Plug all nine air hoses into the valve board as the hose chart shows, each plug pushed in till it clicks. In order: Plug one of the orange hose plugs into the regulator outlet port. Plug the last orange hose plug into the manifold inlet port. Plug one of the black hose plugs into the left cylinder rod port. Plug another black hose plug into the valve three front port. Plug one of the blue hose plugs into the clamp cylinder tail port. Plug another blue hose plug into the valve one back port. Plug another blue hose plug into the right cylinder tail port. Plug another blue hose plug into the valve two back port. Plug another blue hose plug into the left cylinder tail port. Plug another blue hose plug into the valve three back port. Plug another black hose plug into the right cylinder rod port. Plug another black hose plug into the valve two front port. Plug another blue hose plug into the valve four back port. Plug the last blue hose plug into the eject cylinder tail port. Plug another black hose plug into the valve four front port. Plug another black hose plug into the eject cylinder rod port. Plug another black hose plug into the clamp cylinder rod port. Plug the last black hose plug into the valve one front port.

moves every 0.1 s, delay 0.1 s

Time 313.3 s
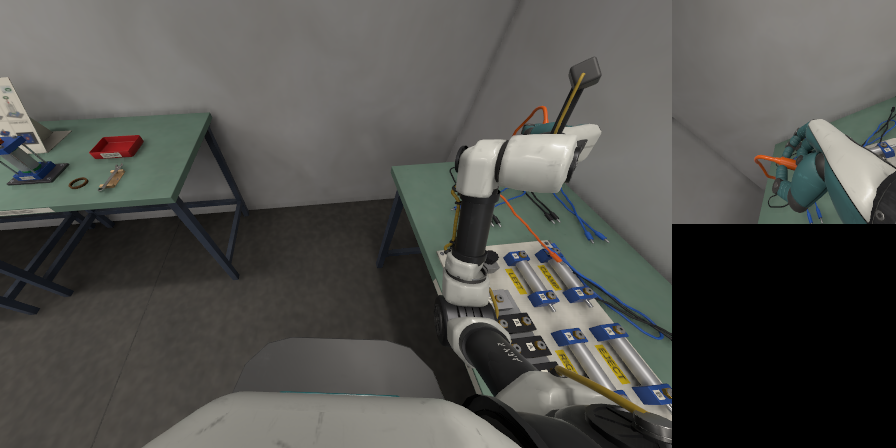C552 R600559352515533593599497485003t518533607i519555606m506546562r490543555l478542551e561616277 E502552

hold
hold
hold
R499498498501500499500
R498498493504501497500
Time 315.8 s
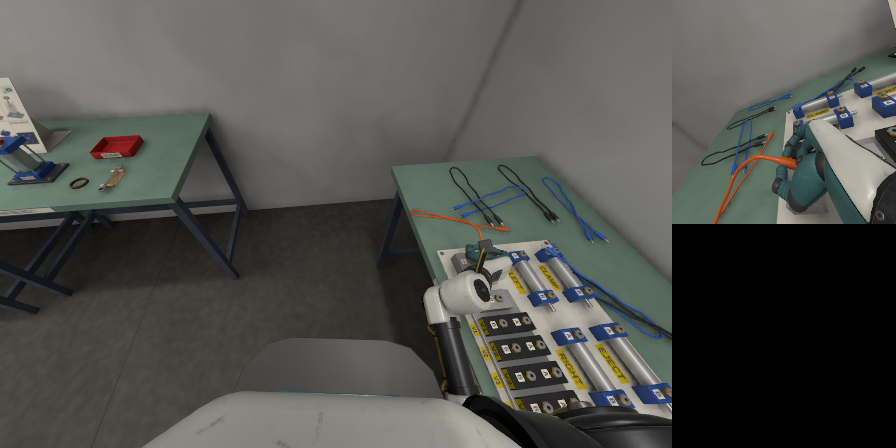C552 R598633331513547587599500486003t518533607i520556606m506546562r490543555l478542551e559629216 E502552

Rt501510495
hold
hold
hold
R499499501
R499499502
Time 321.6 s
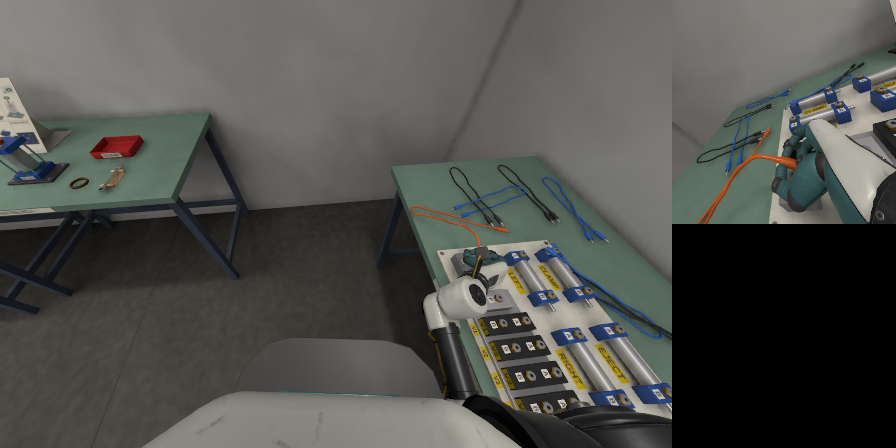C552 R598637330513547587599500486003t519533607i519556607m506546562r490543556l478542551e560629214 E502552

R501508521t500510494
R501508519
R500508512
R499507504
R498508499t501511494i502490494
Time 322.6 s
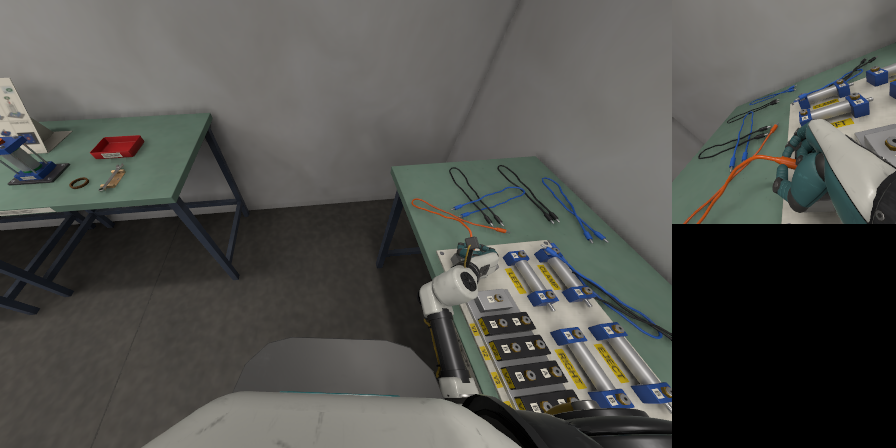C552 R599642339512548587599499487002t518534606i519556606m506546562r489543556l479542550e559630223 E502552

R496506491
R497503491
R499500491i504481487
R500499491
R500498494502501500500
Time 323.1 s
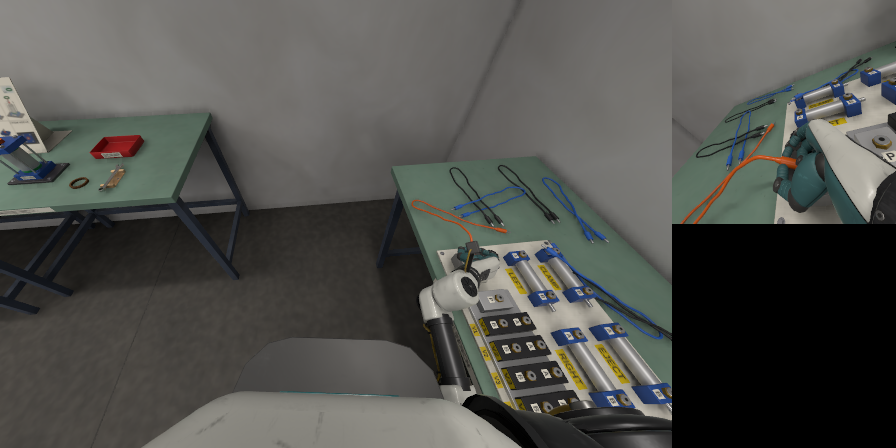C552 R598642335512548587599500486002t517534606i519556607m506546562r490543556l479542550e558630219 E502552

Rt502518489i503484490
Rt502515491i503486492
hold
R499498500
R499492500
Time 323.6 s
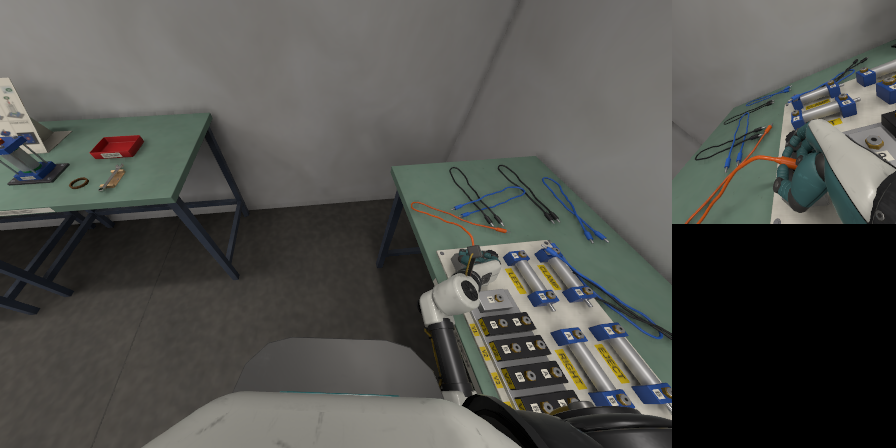C552 R598642333513547587599500485002t517534606i519556607m506546562r489543556l478542550e558630217 E502552

R499486501
R499486501
R499491500
hold
hold
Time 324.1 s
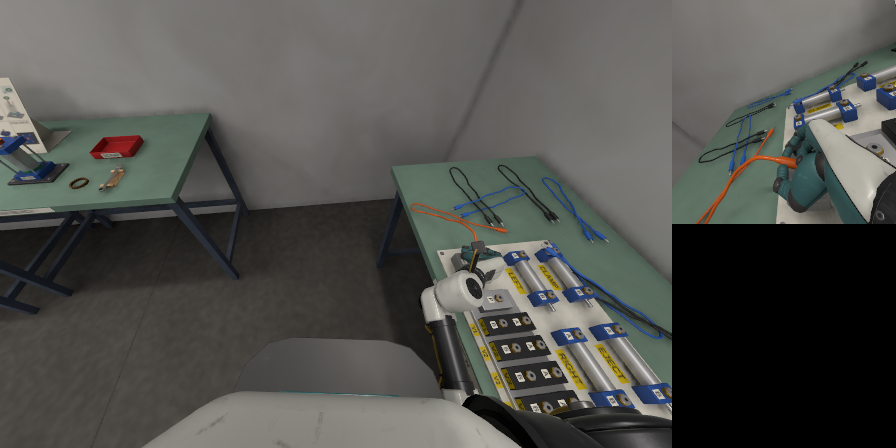C552 R598637333513547587599500485002t517534606i519556607m506546562r489543556l478542550e558630218 E502552

hold
R499502506
R498505511
R498506513
R498506511
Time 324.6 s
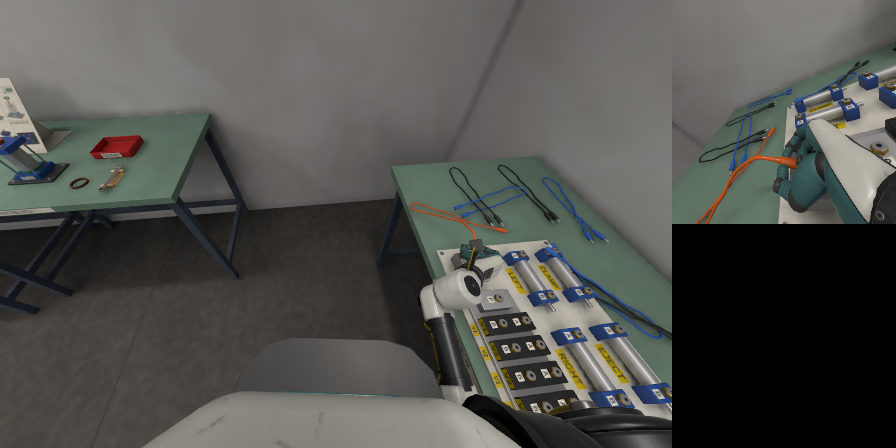C552 R598639335513547587599500485002t517534606i519556607m506546562r489543556l478542550e558630220 E502552

R498507506
R498507502
R499507500
R498508499t503517489i504484490
R498509498t503519488i504483488
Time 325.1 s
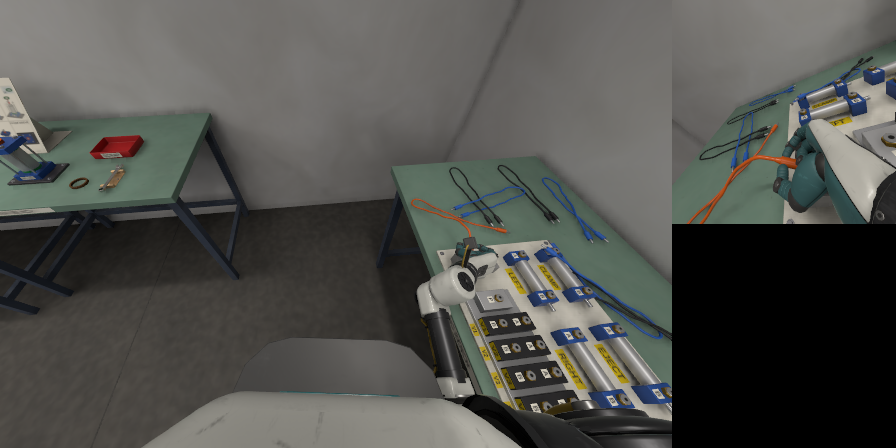C552 R597641339513547588599499486002t517534606i519556607m506546562r489543555l478542550e557631223 E502552

R498508497t503521486i504481486r501500500
R497508496i504481487
R497508495
R497505494
R498502494
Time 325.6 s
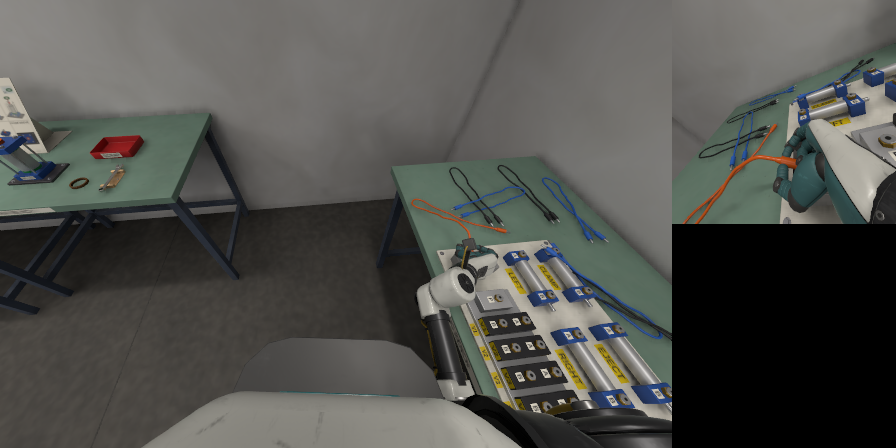C552 R597642337513548587599498486002t517534606i519556607m506546562r490543556l478542550e556630221 E502552

R500499494
R501497493
R501496492
R500496493t502517489i503484490
R499497496t502515491i503486492
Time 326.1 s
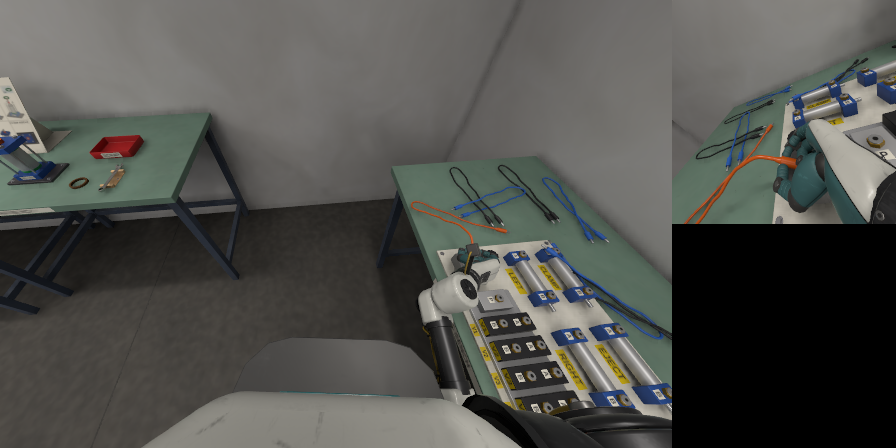C552 R597641333513547587599500485001t517534606i519556607m506546562r490543556l478542550e557630217 E502552

hold
hold
hold
R499494500
R499489500
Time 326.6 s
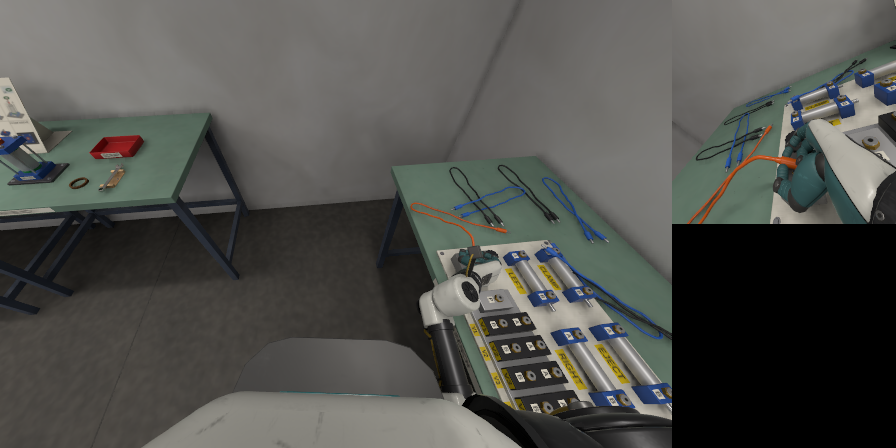C552 R597641332513547587599500485002t517534606i519556607m506546562r490543556l478542550e558630216 E502552

R499489500
R499492501
hold
hold
hold
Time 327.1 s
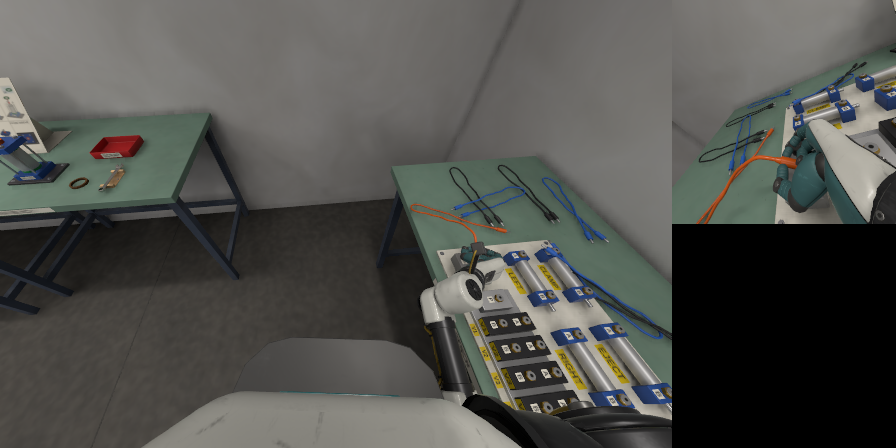C552 R597637332513547587599500485002t517534606i519556607m506546562r490543556l478542550e558630217 E502552

R500502505
R501505510
R501506513
R501506513
R501507508
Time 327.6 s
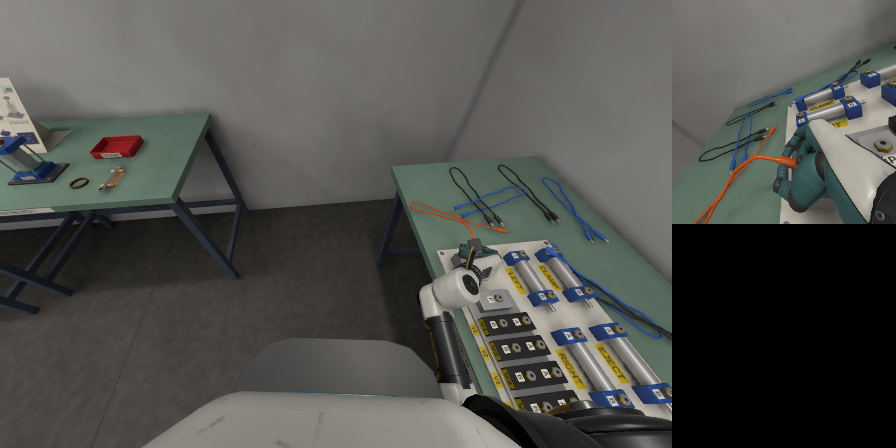C552 R598640337513547587599500485002t517534606i519556607m506546562r490543556l478542550e558630220 E502552

R500507502
R499506499
R498507499t502516490i503485490
R498507498t502518489i504483489
R497506497t502520487i504482487
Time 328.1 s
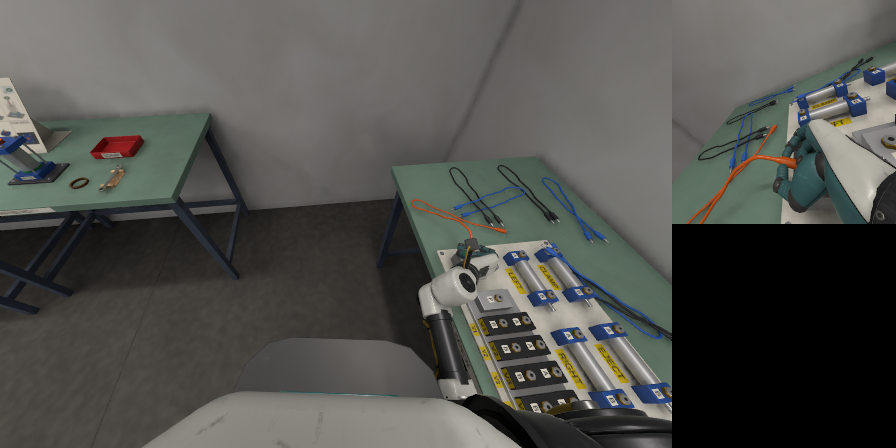C552 R598642338513547587599499486002t517534606i519556607m506546562r490543556l479542550e558630222 E502552

R497506497t503521486i504481486
R497505497i504481487
R497503494
R498500492
R499498491
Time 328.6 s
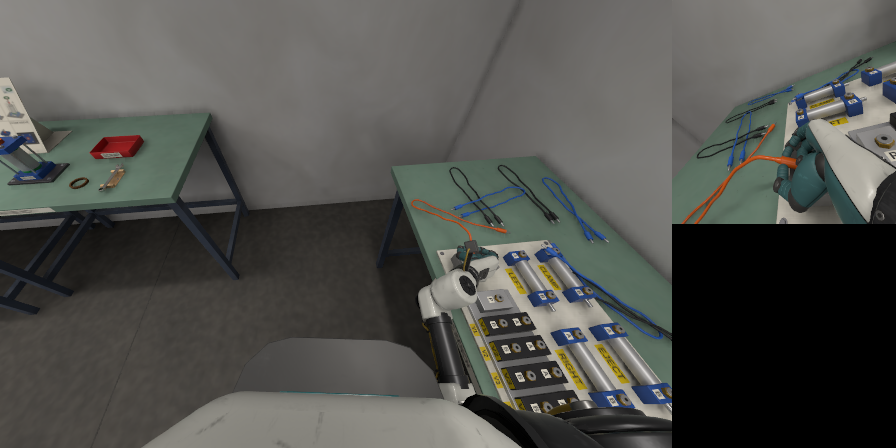C552 R597642336513548587599499486001t517534606i519556607m506546562r490543556l479542550e557630220 E502552

R500497492
R500497495t503519488i504482488
Rt502515491i503486491
Ri503486492
hold
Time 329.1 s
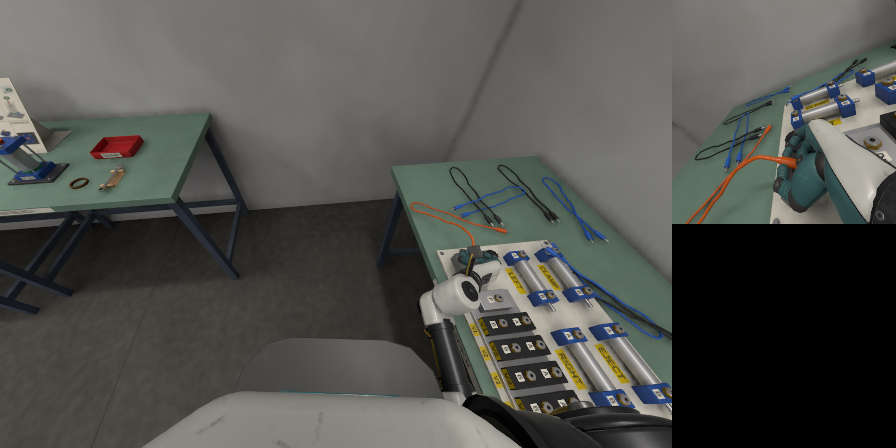C552 R598642333513547587599500485002t517534606i519556607m506546562r490543556l478542550e558630217 E502552

R499497501
R499492501
R499487500t502513492i503487492
R499488500t501510494i502490494
R499492500t501510495i502490495
Rt501509495i502491495
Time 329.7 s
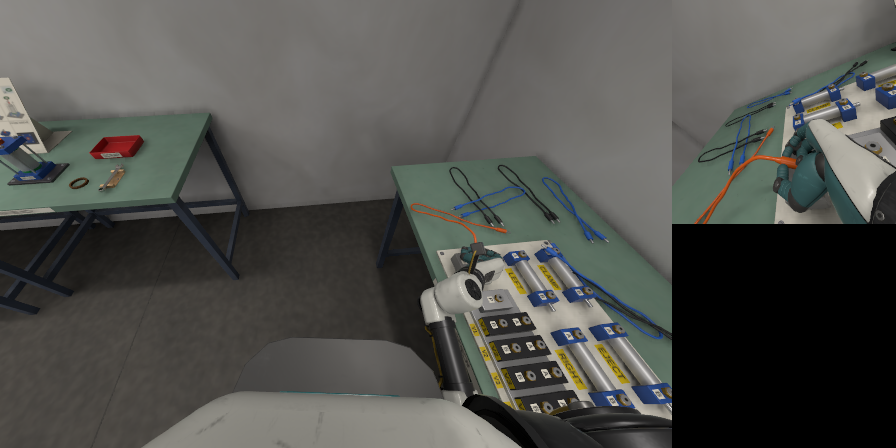C552 R598638333513547587599500485002t517534606i519557607m506546562r490543556l478542550e558630217 E502552

Rt501512493i502488493
R499498500t502514492i503487492
Rt502515491i500486491
Rt503515491i500486491
hold
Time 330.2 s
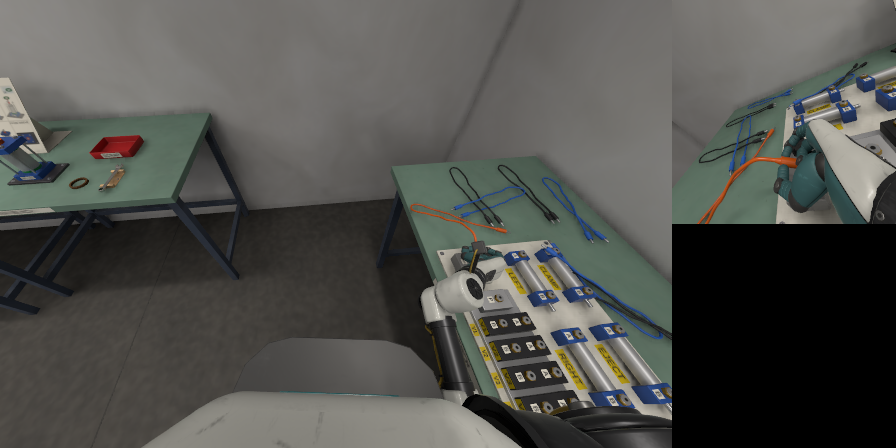C552 R598637333513547587599500485002t516534606i519556607m506546562r490543556l478542550e558630217 E502552

hold
hold
R501490501
R503481501
R502471501
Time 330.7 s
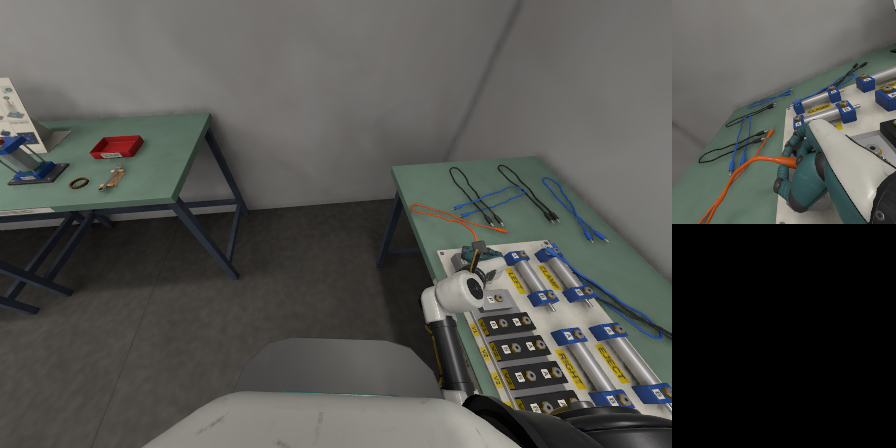C552 R598636333513547587599500485002t517534606i519556607m506546562r490543556l478542550e559630217 E502552

R501466501499500499500
R507466507492498494500
R514471513484495489500
R520482517480493486500t503516491i503485491
R523490518477492485500t503518489i503483489
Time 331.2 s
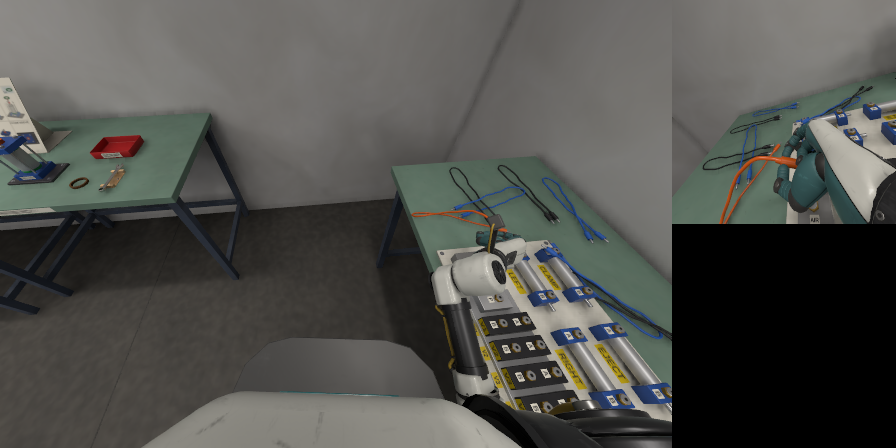C552 R602621335514556582599490490002t517534606i519556607m506546562r490543556l478542550e566629226 E502552

R524495518476491486500t504520487i504482487
R523496518476490487500t504521487i504481487
R522497517477490489500
R521497515479489490500
R518497513482490492500
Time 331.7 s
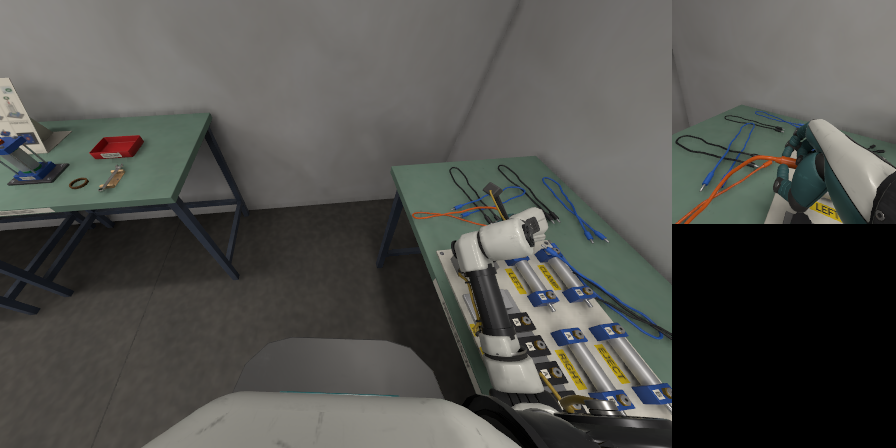C552 R615619344519582555593467517001t517534606i519556607m506546562r490543556l478542550e580623241 E502552

R515497511485491495500
R511497508489493497500
R507497505492495497500t503517490i503484490
R503498502496497498500t503515492i503486492
R500498500
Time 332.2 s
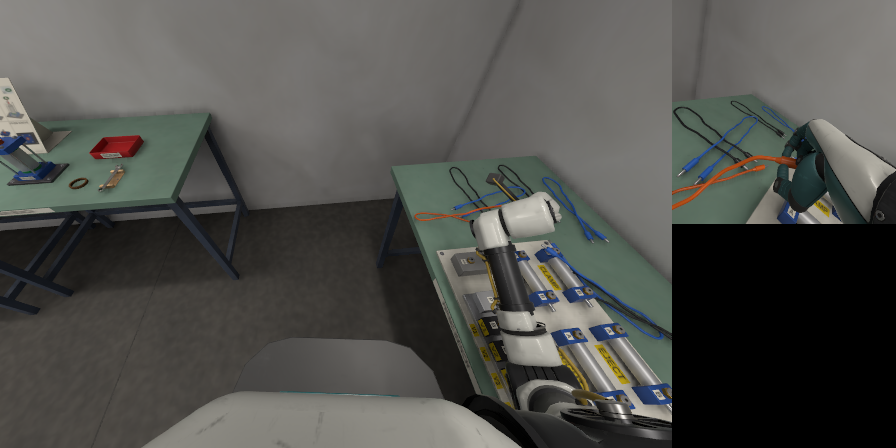C552 R623619348520591535585466539002t517534606i519556607m506546562r490543556l478542550e586618249 E502552

Rt502511494i502490494
R499498499500500500500t502509495i502491495
hold
hold
B501497502
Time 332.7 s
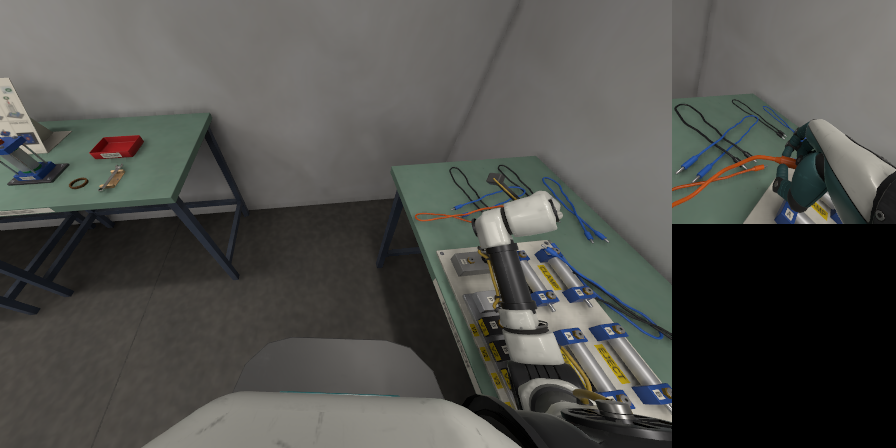C552 R623619349520592534585466541002t518534606i519557607m506546562r490543556l478542550e587618249 E502552

B504488507
B509475514
B514463521
B517456525
R504502503 B517457524
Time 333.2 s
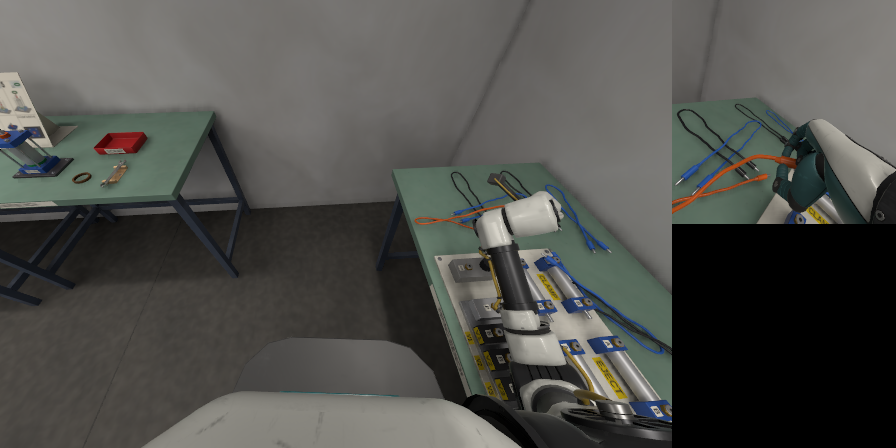C552 R625618349520591535585466541002t518534606i519557607m506546562r490543556l478542550e590617250 E502552

B514464520
B509477513
hold
hold
hold
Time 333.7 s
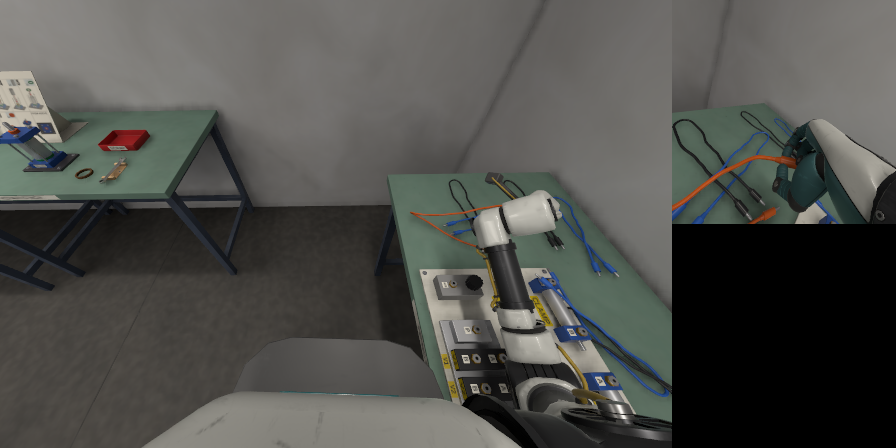C552 R621620348519592534585467541002t518534606i519557607m506546562r490543556l478542550e583618248 E502552

hold
hold
hold
hold
hold
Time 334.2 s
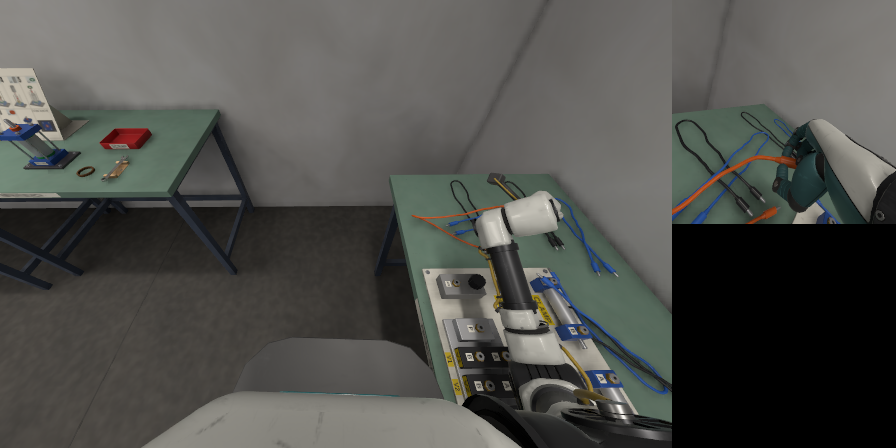C552 R624619349520592535585466541002t518534606i519557607m506546562r490543556l478542550e587617249 E502552

hold
hold
hold
hold
hold
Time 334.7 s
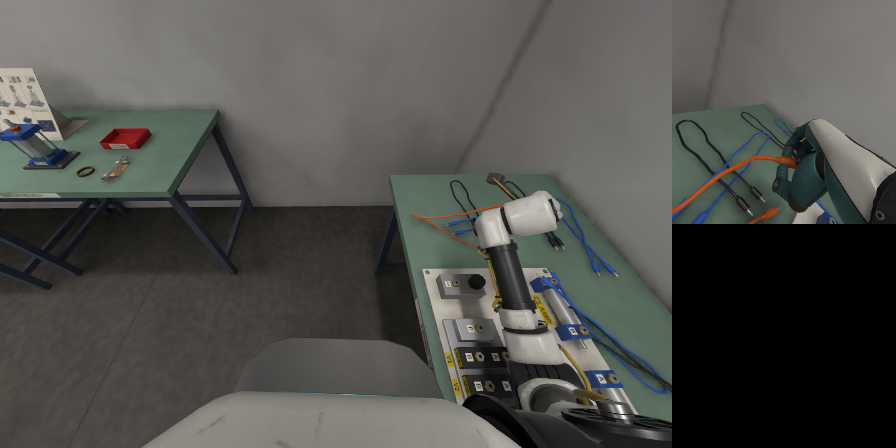C552 R623619349520592535585466541002t518534606i519557607m506546562r490543556l478542550e587618249 E502552

R503498500497499498500
R507497500494497496500
R511497501490496494500
R514498502487495492500
R518498502484493491500t501510495i502489493
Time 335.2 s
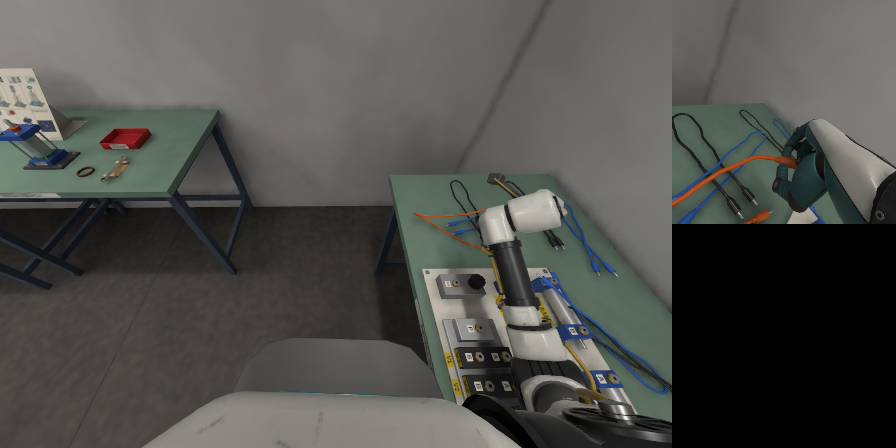C552 R627619349523593527582466547002t518534606i519557607m506546562r490543556l478542550e588616251 E502552

R522500502482491490500t501512494i502487492
R524505502480490492500t501514493i500485490
R524513501480489494500t503517491i500484489
R525522500480488496500t503519489i502482487
R523531499480487498500t504521488i504480486
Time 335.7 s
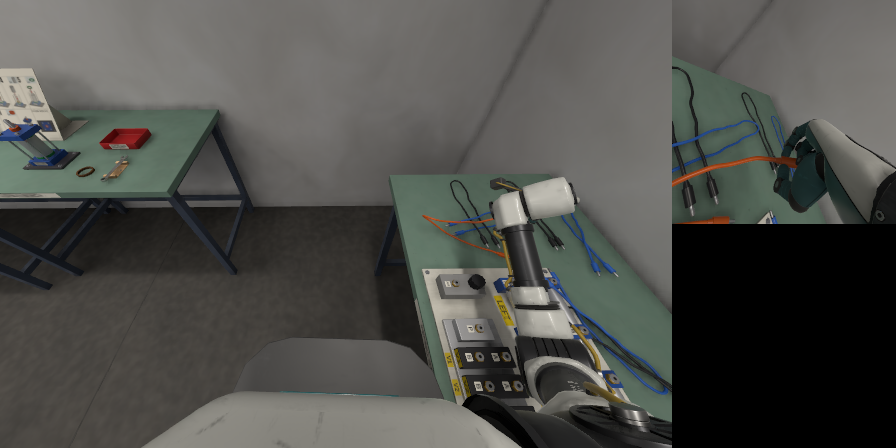C552 R639622349535594500567475570002t517534606i519556607m506546562r490543556l478542550e591612258 E502552

R519538499483488500500
R514542498487490502500
R510544498491492503500
R506541498495495502500
R502536498498497501500
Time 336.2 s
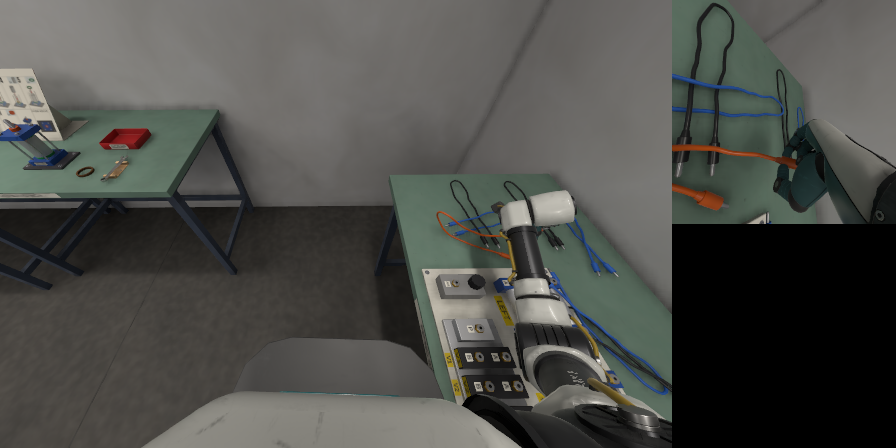C552 R649643348536591481551498586001t517534606i519556607m506546562r490543556l478542550e590610262 E502552

R500529499
R498523499t503519489i504482487
R497516499t503515492i503486490r500500499
R498507499t502510495i502489494m500500499r500501498l500501499
Ri502490494r500500499
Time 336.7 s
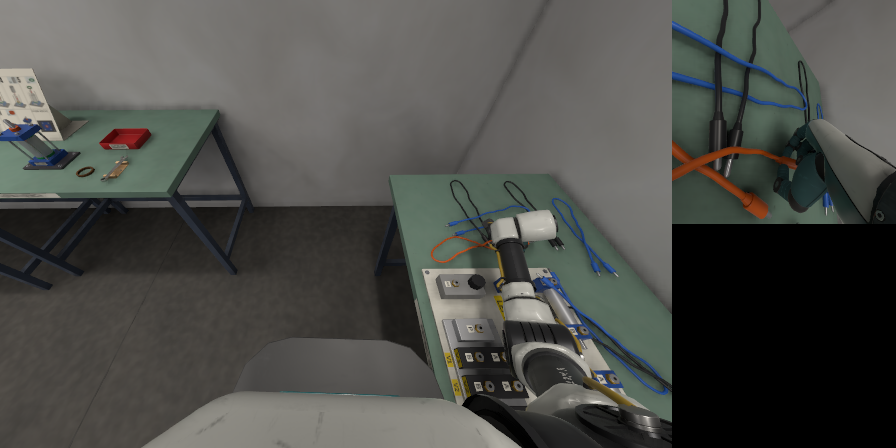C552 R650659348535591480549500587002t517534606i519556607m506546562r490543556l478542550e587612264 E502552

Rt502509496i501490495l500500501
Rt503511495i500488493m500500501
Rt504513493i500487491r499500501
R499499499t501507497i500493496l501500500
Rt499500500i503499500m500500499r500500499l500500499
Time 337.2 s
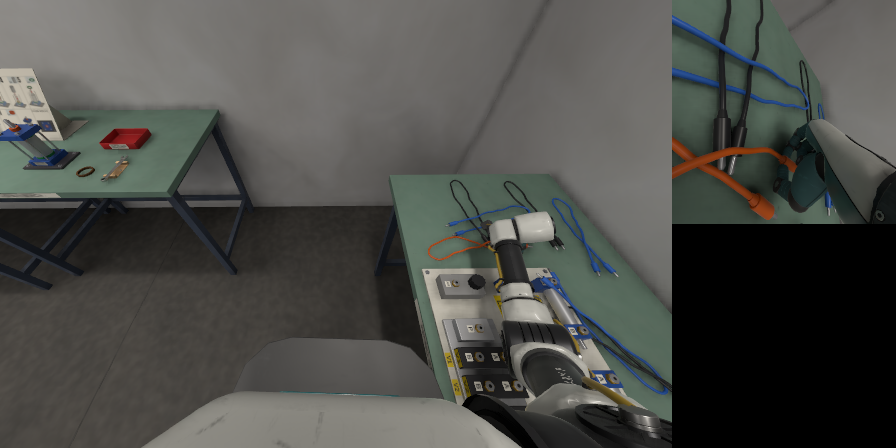C552 R650660348535591480549500587002t517534606i519556607m506546562r490543555l478542551e587612264 E502552

Rt499498500i503501500r501500499
Rt500495501i502503500
Rt500493499i500509500m500499503r500499502l500500501
Rt501493500i498511501m500499506r500499504l501498505
R499499499t501498499i496510501r500498507l501498504
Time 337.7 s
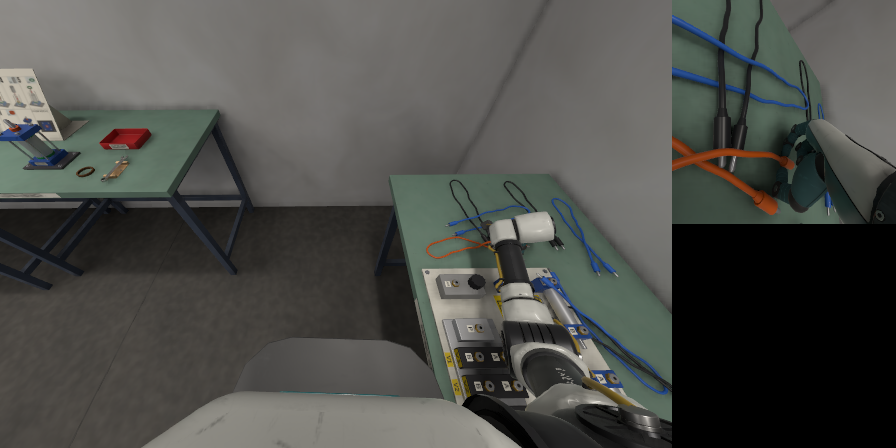C552 R650660348535591480549500587009t516529607i521560606m506545562r491543555l478542550e587612264 E502552

Rt501501500i496507501m500500506r500499504l501499504
Ri497504501m500500506
Ri497502501m500500505r499500502l500500502
Rt500506498i500495499m500499503r500499504l500499503
Rt501512496i502488496m500499498r500500501l501499500
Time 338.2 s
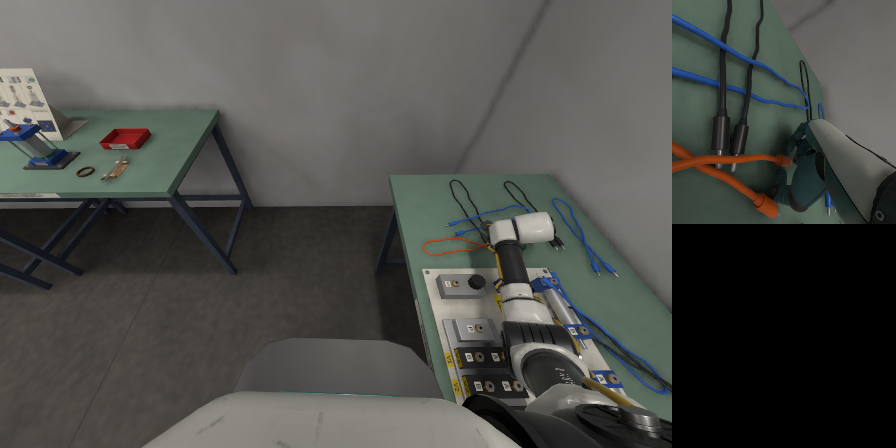C552 R650660348535591480549500587015t517527606i517570607m506544572r490541562l478540556e587612264 E502552

Rt501512495i502488495m500500497r500500497l501501498
Rt501509497i501491497m500500497r500500497l501501498
Rt500503500i500497500m500500497r500500497l500501498
R499496499t500497502i500501501m500500497r500500497l500500498
R499497498t500495502i499503501m500500497
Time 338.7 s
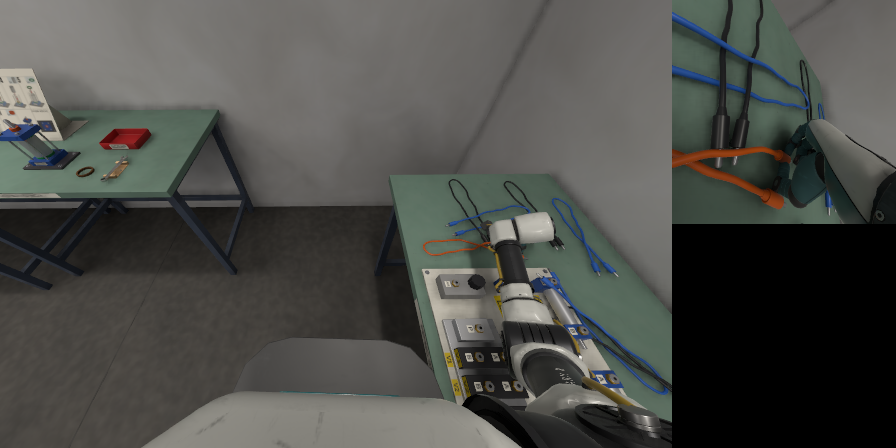C552 R650660347535591480549500587002t518536604i518562606m506544569r490541561l479541555e587612264 E502552

Rt500497501i500501501m500500497r500501498l500500498
Rt500496501i500502501m500501500r500501501l500500501
Rt500495501i500502501m500499508r500499508l500499506
Rm500499508
R499496499m500500506
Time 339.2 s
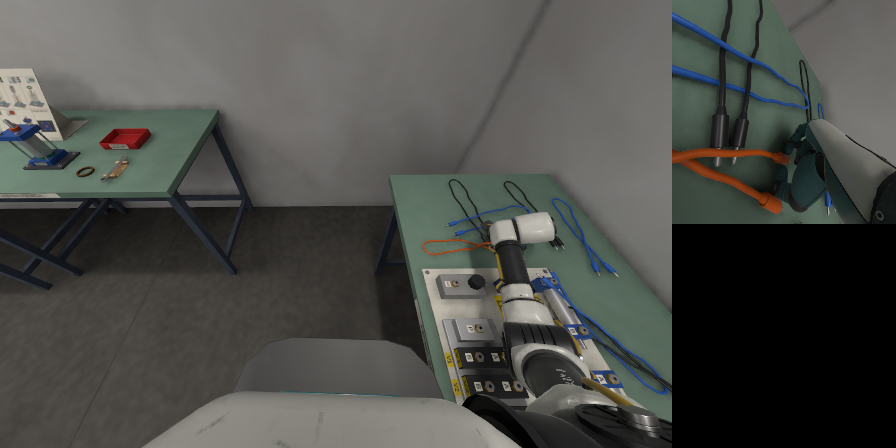C552 R650660347535591480549500587009t517530606i518565607m506543568r490541561l479540555e587612263 E502552

R499493499i499501500
R499489499l500500501
R499486499
R499486499
hold
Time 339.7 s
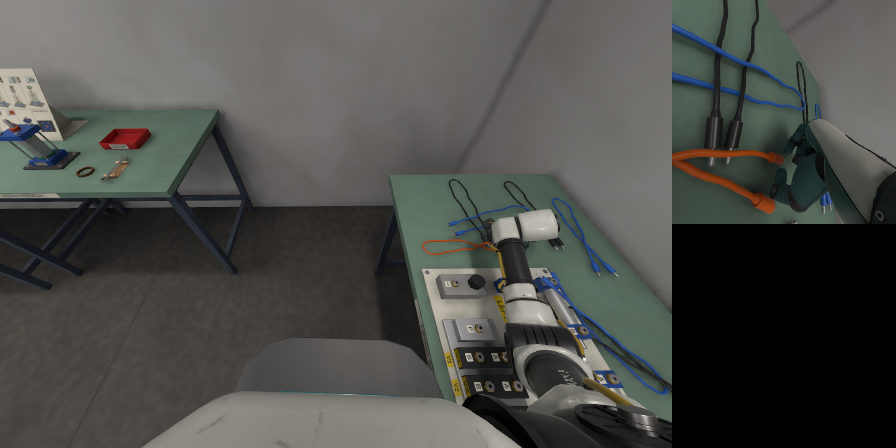C552 R650656347535591480549500587012t517528606i517567608m506543574r490540566l478540559e588612263 E502552

hold
hold
hold
Rt500496500i500503500
Rt498486504i498515505
Rt498483512i498522517
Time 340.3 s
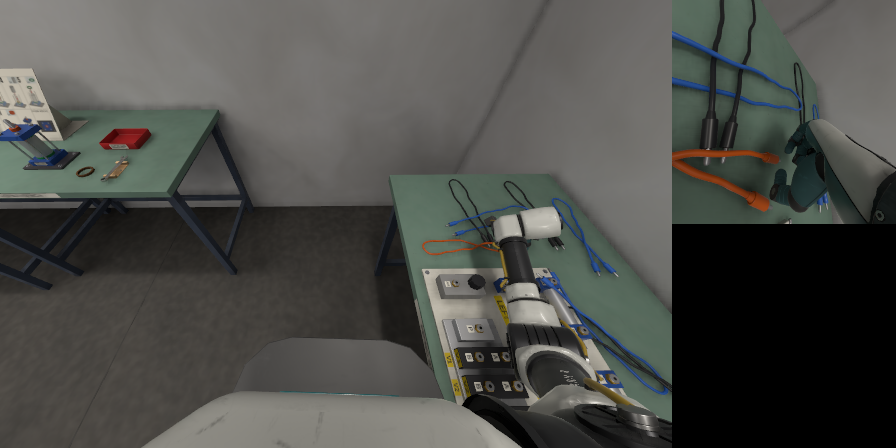C552 R650655347535591480549500587016t517525607i517569608m506543574r490540566l478540560e588612262 E502552

Rt498482516
Rt499489511
hold
hold
hold
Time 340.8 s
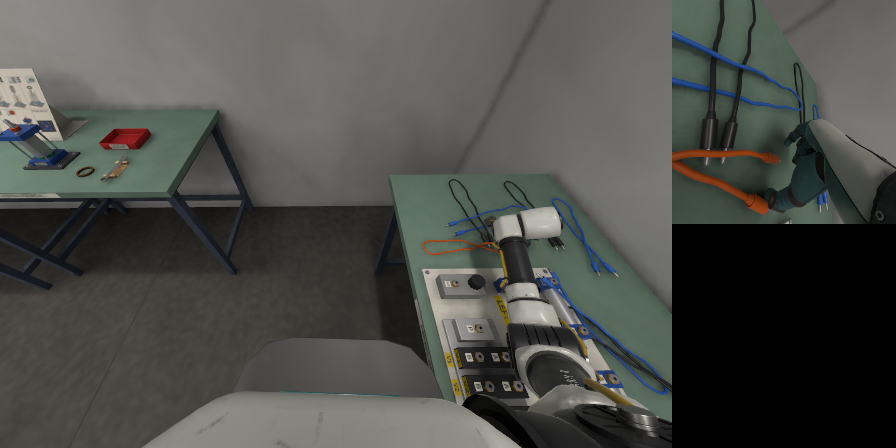C552 R650655347535591480549500587047t515505623i515589624m506543574r490540566l478540560e588612263 E502552

hold
R496495503502494499500
R492492506503488499500
R491491507504486499500
R491491508504486499500
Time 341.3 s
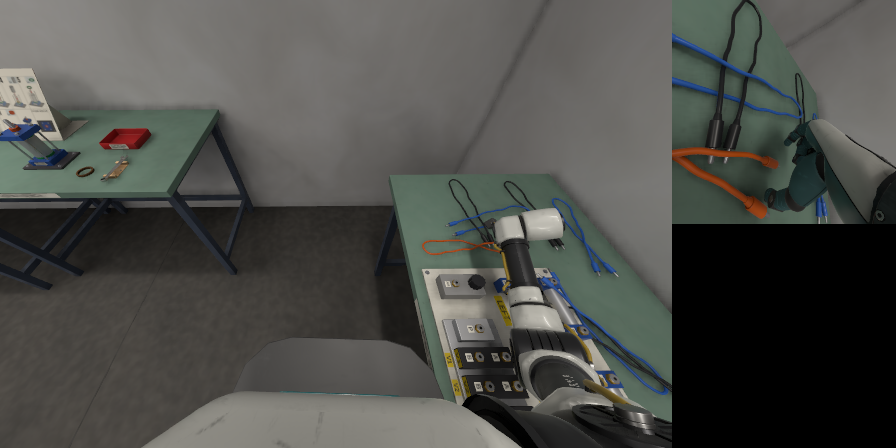C552 R648653349538591487539497592047t515504623i515589624m506543574r490540566l478540560e589612260 E502552

R492491508504486499500
R492491508504486499500
R492492507504486499500
R492493507504487499500
R495502504503492499500
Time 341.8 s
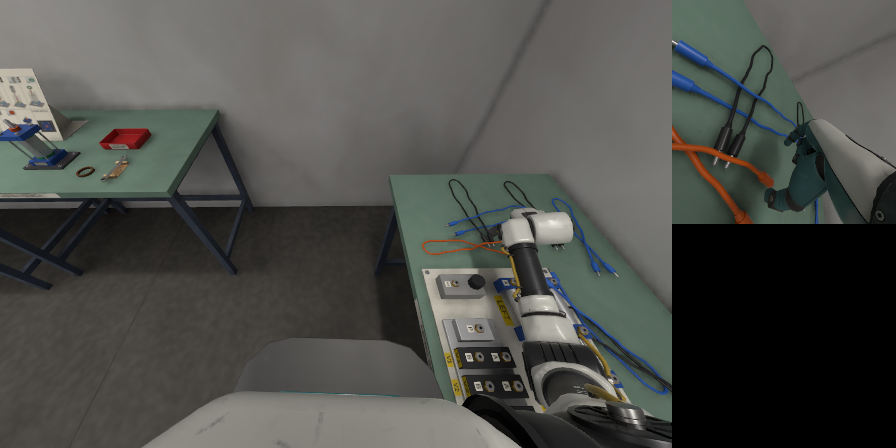C552 R644649355541591503514490599047t515504623i515589625m506543574r490540566l478540560e592612255 E502552

R498510501
R498512499
R499508500
R499503501
R499499502
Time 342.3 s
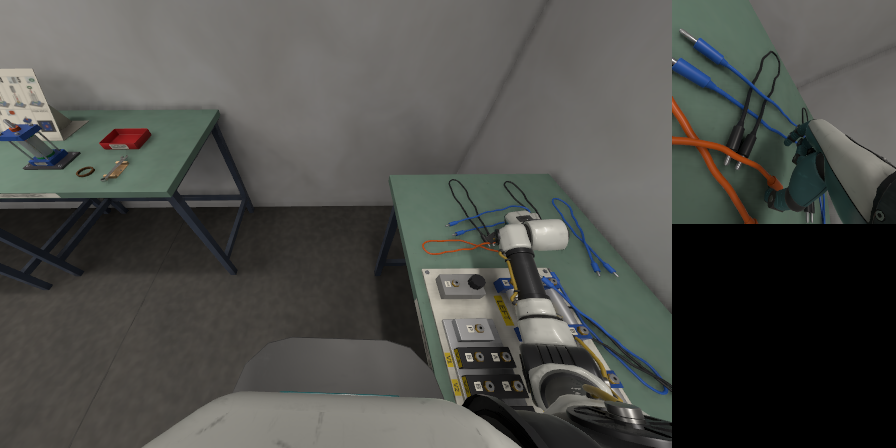C552 R644654356542591507509488599047t515504623i515589625m506543574r490540566l478540560e592613254 E502552

R499498503
R500498504
R500498505
R499498506
R499498506
